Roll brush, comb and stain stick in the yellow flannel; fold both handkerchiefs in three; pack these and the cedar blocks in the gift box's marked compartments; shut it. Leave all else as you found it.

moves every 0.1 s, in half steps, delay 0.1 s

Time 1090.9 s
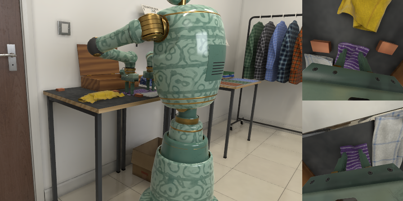C512 R500568654499600501574501433035e558486688 L467568616500600500425500567035e429497556

hold
R502504499499500498497 L501504497499500498497
hold
R503504498500500500497 L502504499499500498497
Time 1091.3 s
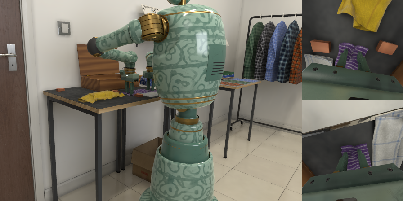C512 R500568654500600501574500433029e557486688 L467568616500600500425500567029e429497556

hold
R502502499497500499497 L502504499500500500497
R502504499
R502504499499500498497 L501504497499500498497
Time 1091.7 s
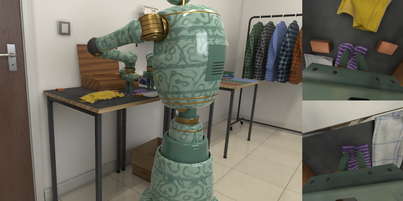C512 R500568653500600500574501433024e558486688 L467568616500600500425499567023e429497556

hold
R502504499500500500497 L501504497500500500497
hold
R503502498499500498497 L502504499497500499497
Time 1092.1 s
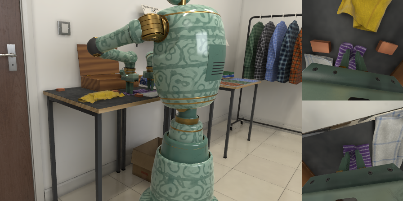C512 R500568654499600501574501433018e558486688 L467568616500600501425499567018e429497556

hold
R502504499499500498497 L501504497500500500497
hold
R502504499500500500497 L501504497499500498497
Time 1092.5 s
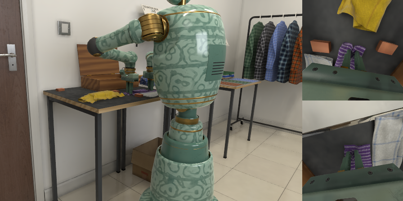C512 R500568653500600501574500433012e557486688 L467568615499600500425499567012e429497556

hold
R502504499499500498497 L502506499500500500497
hold
R502502499498500501497 L501504497
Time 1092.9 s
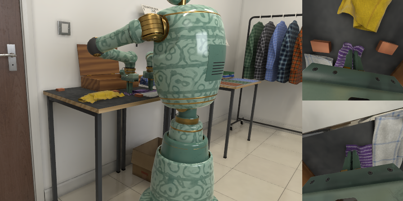C512 R500568653500600501574500433003e557486688 L467568616500600500425499567005e429497556

hold
R503504498
hold
hold
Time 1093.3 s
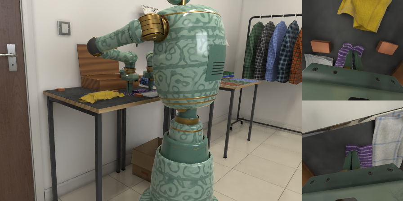C512 R500568653499600500574501433002e558486688 L467568615500600500425500567005e429497556

R502504499499500498508
hold
hold
R502502499
hold
hold
R502504499
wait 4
R502502499500500500520
